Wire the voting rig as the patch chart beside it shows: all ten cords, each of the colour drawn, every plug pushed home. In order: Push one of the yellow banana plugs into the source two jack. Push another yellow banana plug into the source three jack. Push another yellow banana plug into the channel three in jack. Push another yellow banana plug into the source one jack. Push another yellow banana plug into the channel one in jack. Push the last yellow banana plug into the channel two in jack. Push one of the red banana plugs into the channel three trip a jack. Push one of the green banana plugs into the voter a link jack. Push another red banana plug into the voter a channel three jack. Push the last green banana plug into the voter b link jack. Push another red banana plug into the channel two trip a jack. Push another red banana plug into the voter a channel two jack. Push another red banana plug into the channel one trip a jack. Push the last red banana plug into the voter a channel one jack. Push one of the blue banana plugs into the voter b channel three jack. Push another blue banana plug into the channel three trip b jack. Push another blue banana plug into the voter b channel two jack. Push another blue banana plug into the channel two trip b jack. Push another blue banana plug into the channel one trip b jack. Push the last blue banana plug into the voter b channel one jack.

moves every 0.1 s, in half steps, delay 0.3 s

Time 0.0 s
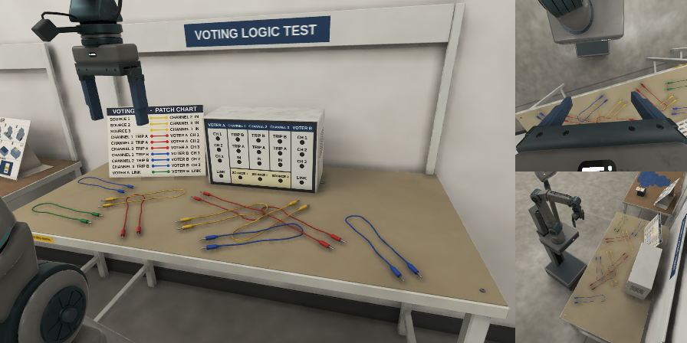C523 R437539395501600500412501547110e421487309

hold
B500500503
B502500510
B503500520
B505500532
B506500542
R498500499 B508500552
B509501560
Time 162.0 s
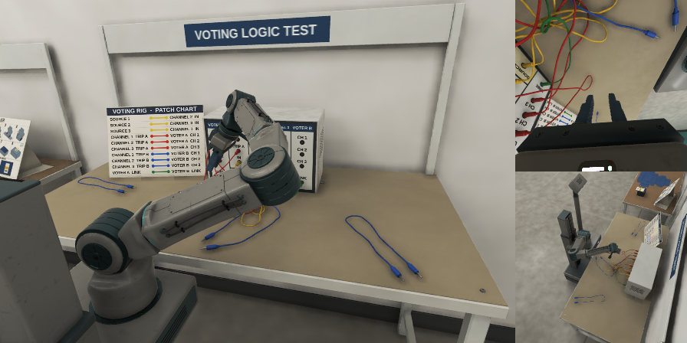C523 R461603485453588510479500402027e505568394

R506536438499436502500e492484498
R507536441499436502500e494482499
R508538439499436502500e492480498
R507538436500436500500e487476498
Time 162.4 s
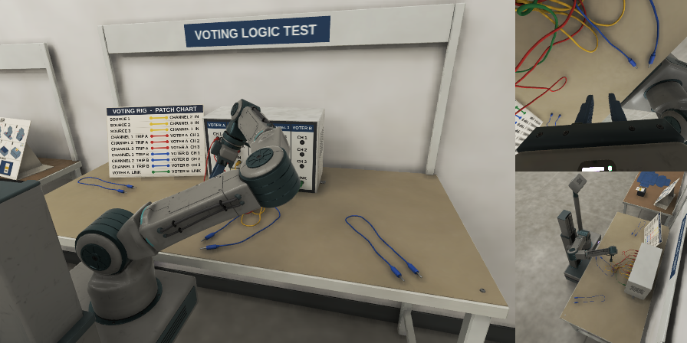C523 R463610472452587489523500403027e504567393

R504542437500438500500e489482495
R497548443500448500500e495490493
R491552451500462500500e493486492
R491540469500478500500e492486494
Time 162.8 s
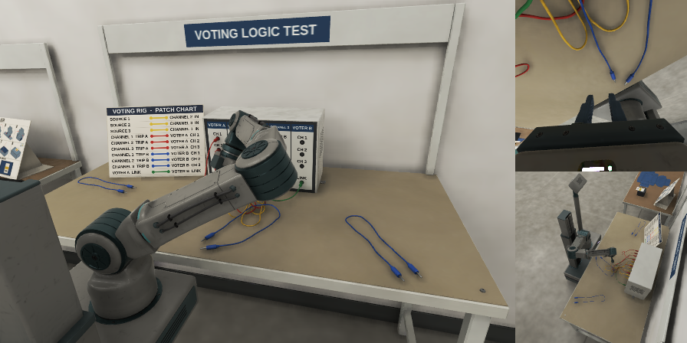C523 R464617460461587469562500422027e502563392

R495522484
R498510495
hold
hold
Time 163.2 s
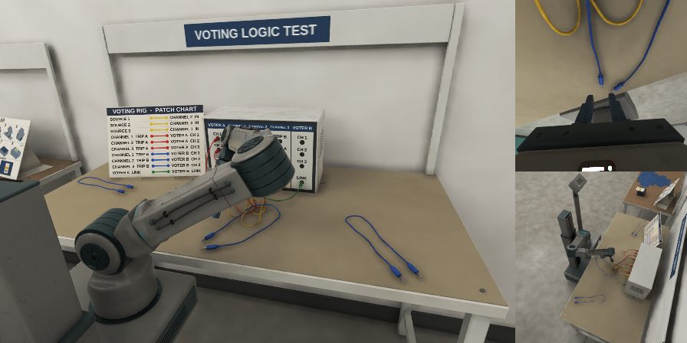C523 R463625453467586462576500435027e501562390

R499500502
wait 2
R497516496
R495532493
R491544491500502500500
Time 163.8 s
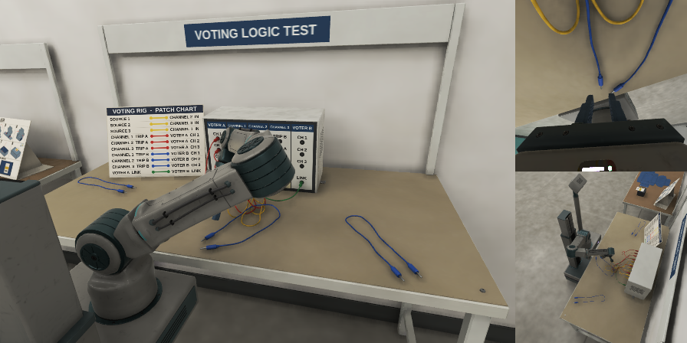C523 R463626453467587462576500435027e501562390

R491546491
R493546492
R495540493
R497530496
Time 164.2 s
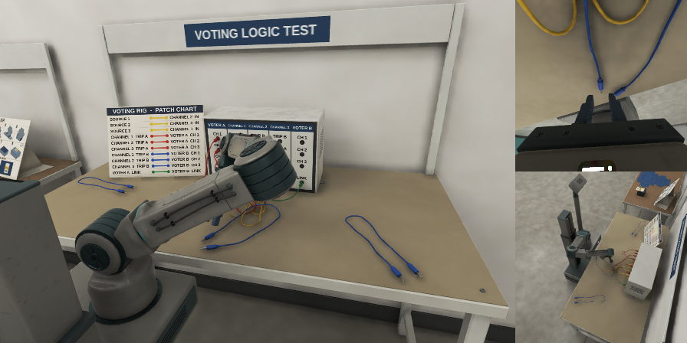C523 R461632451467587462575500434027e503565390

R496522498
R498514499
R500506500
hold
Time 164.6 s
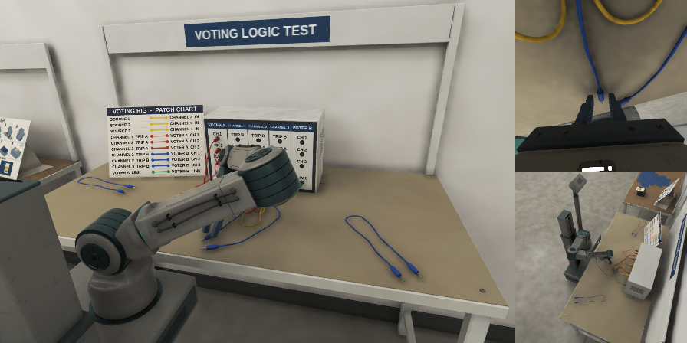C523 R461640450467587462575500434027e504568391

hold
R500504500500500500473
hold
hold
hold
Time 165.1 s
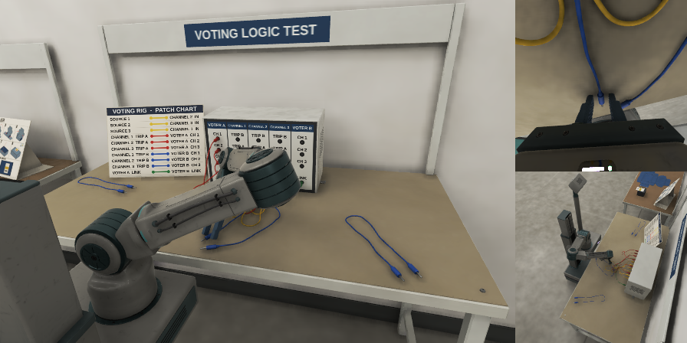C523 R460640450467586462575500434027e504568391

R499492502
R501468503
R508440506500508500500
R521422512500520500500
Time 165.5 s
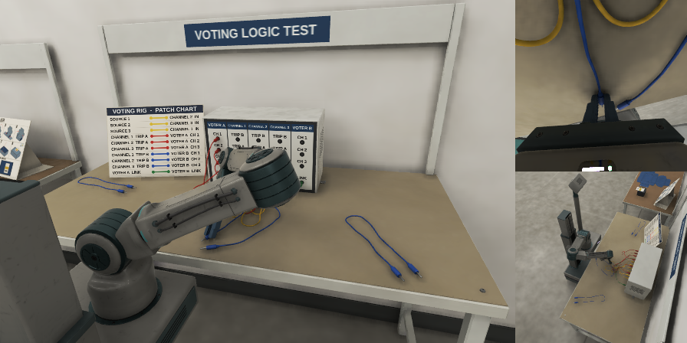C523 R461640450467586462575500434010e504568391

R534422521500534500500
R546432529500548500500
R550444534499560502500
R554450536499564502500
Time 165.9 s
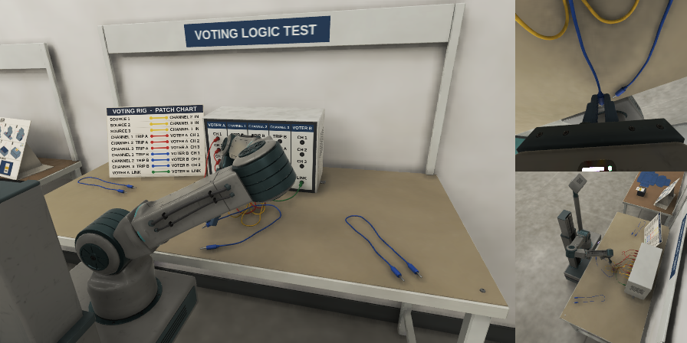C523 R464627453463587467567500425010e501561387

R555454534500564500500
R556456535500562500500
R556460535500562500500
R556462537500562500500
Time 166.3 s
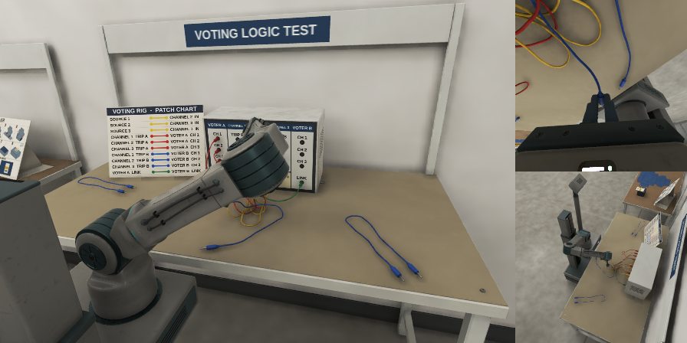C523 R474616460452587485530500405010e497556381

R554468536500564500500
R555472534500564500500
R557478533500562500500
R556482535498562499500
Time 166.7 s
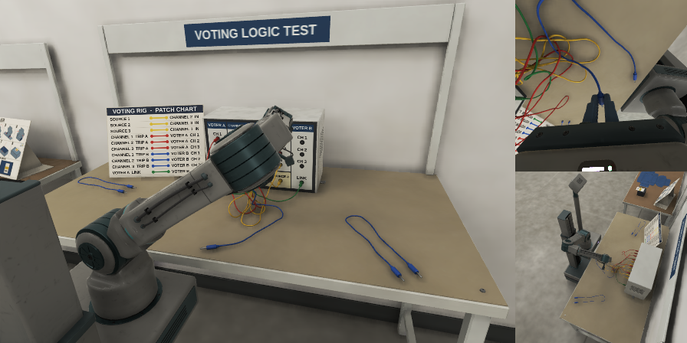C523 R485608467450587506487500401010e493551378

R556488535500564500500
R556492535500564500500
R557498533500562500500
R558504536500562500500
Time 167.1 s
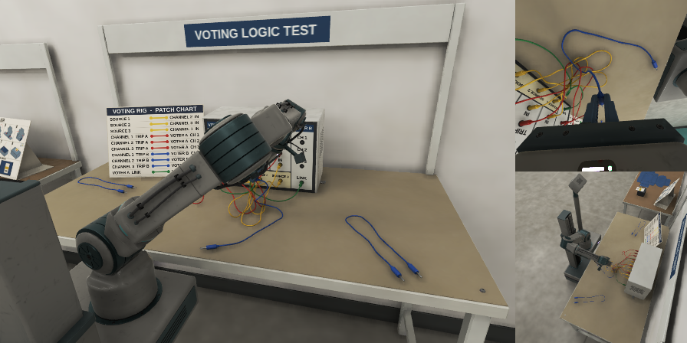C523 R497605474458587527446499416010e489547377

R558510536501564498500
R557514533501564498500
R556518532498562499500
R557520533498562499500
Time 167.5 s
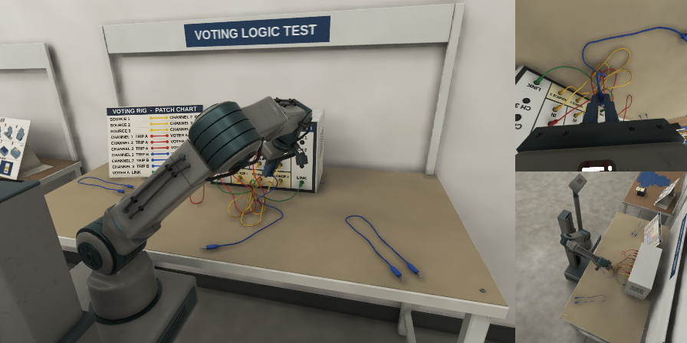C523 R508605481473586542415499447010e485542378

R559520534500564500500
R556520535501564498500
R556522541500560500500
R555524552498552499500e488480583
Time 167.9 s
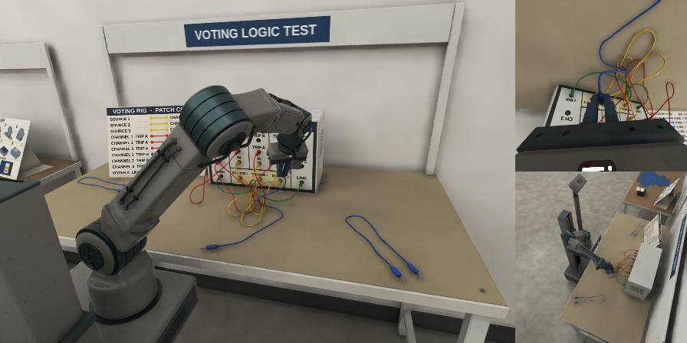C523 R520609488493587549401499487010e481536385

R548524562498538499500
R533522563499522497500
R521516553
R510510534
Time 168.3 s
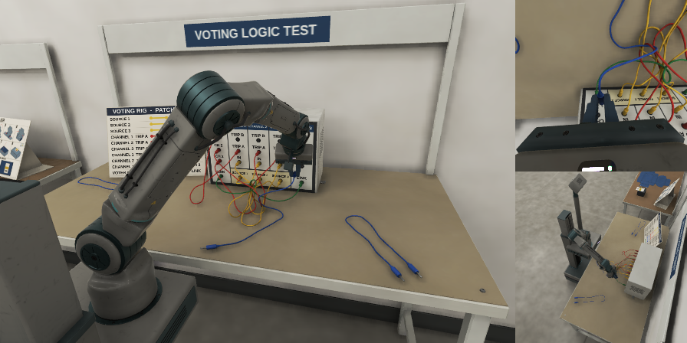C523 R530613498511587549403499523010e479533399

R504504515
R501502507
R501500503
hold
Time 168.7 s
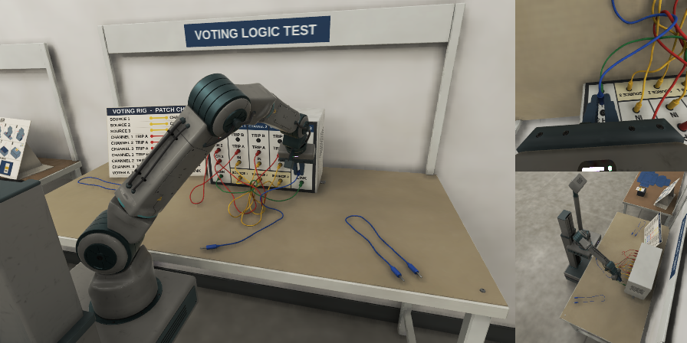C523 R533616505514587548404500527010e481536406

hold
hold
hold
R504498511
R505496521502502501500
